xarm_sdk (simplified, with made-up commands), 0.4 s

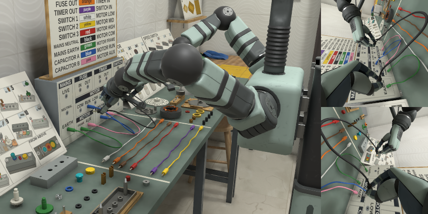R 551 12 155, 56 -7 -83, 39 90 19, 2, tips 13 29 104, 13 50 105, 5 38 54, -9 36 48. L 552 171 160, 54 6 -84, -40 90 -19, 1, tips 13 -30 104, 13 -49 106, 6 -38 53, -8 -36 47. Base. Camera -43 1190 566, 34 -88 -32, -93 -37 3
right.set_servo_cartesian([550.7, 12.4, 155.0, 167.1, 31.9, 149.8])
right.set_gripper_position(21)
right.move_thumb(12.7, 29.1, 103.7)
right.move_index(13.3, 49.6, 104.6)
right.move_middle(5.2, 37.8, 54.0)
right.move_ring(-8.7, 35.8, 47.8)
left.set_servo_cartesian([551.6, 170.9, 159.7, -167.3, 30.5, -149.4])
left.set_gripper_position(14)
left.move_thumb(12.7, -29.7, 104.0)
left.move_index(13.1, -49.3, 105.7)
left.move_middle(5.6, -37.9, 52.9)
left.move_ring(-8.3, -35.8, 47.2)
base.move(0.0, 0.0, 0.0)

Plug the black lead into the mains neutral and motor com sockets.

right.set_servo_cartesian([630.6, 64.9, 128.9, 163.7, 32.6, 166.7])
right.set_gripper_position(0)
right.move_thumb(13.7, 38.6, 100.8)
right.move_index(15.0, 40.8, 101.9)
right.move_middle(5.2, 37.5, 53.2)
right.move_ring(-8.9, 35.7, 46.9)
left.set_servo_cartesian([629.3, 162.5, 140.7, -163.7, 31.4, -166.1])
left.set_gripper_position(1)
left.move_thumb(14.0, -40.8, 100.1)
left.move_index(14.9, -38.5, 101.4)
left.move_middle(5.5, -38.1, 53.4)
left.move_ring(-8.4, -35.8, 47.4)
